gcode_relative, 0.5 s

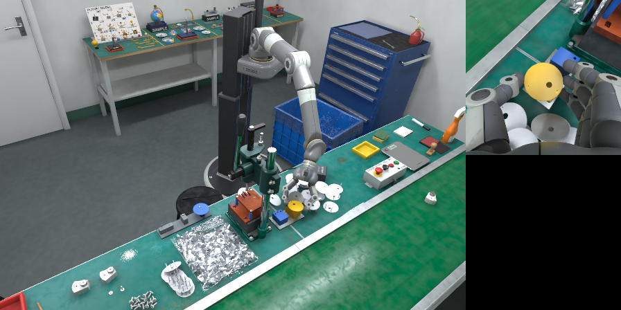R 586 -610 810, 9 -73 -68, -99 -14 2, 68, tips 0 -46 176, 30 41 178, 0 45 178, -30 42 178. Base. Camera 874 -1707 1937, -39 68 -62, 86 52 3

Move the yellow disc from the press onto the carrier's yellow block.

G91 G1 X0.3 Y-0.2 Z-12.5 A0.0 B0.0 C0.0 S64.9
M100 (thumb) 0.0 -1.3 0.0
M100 (middle) 0.0 3.4 1.0
